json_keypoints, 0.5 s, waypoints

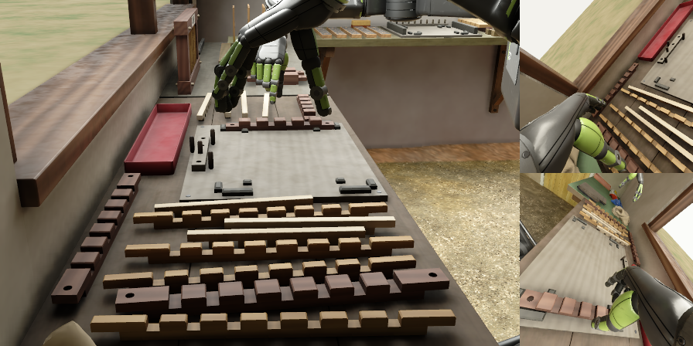R 570 -203 85, -1 6 -100, -8 100 6, 46, tips 15 7 126, 17 89 127, 5 47 96, -10 40 66, -21 39 59. L 401 383 215, 0 0 -100, -100 0 0, 96, tips 15 12 123, 21 -106 124, 4 -106 125, -13 -107 122, -28 -104 102. Base. Camera 218 1016 378, 29 -89 -36, -95 -30 -1
{"right": {"points": [571.2, -210.3, 204.9, 572.2, -235.9, 83.1, 567.3, -170.6, 87.0], "thumb": [14.5, 7.3, 126.1], "index": [16.8, 88.6, 127.3], "middle": [5.2, 47.3, 96.0], "ring": [-9.8, 40.2, 65.9], "little": [-21.1, 39.3, 59.1]}, "left": {"points": [400.4, 382.7, 335.5, 342.8, 382.7, 215.3, 458.8, 382.7, 215.6], "thumb": [15.0, 12.0, 123.1], "index": [21.1, -105.7, 124.2], "middle": [4.0, -106.2, 125.3], "ring": [-12.5, -106.9, 121.5], "little": [-28.1, -104.4, 102.2]}, "base": [0.0, 0.0, 0.000]}

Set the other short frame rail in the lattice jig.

{"right": {"points": [571.1, -210.4, 205.0, 573.9, -261.2, 81.8, 565.2, -145.7, 88.6], "thumb": [15.5, -12.7, 123.1], "index": [23.9, 105.4, 124.7], "middle": [5.9, 106.3, 125.0], "ring": [-9.9, 40.3, 66.1], "little": [-21.0, 39.9, 58.4]}, "left": {"points": [400.4, 382.5, 335.5, 342.7, 382.6, 215.3, 458.7, 382.6, 215.7]}, "base": [0.0, -0.2, 0.000]}
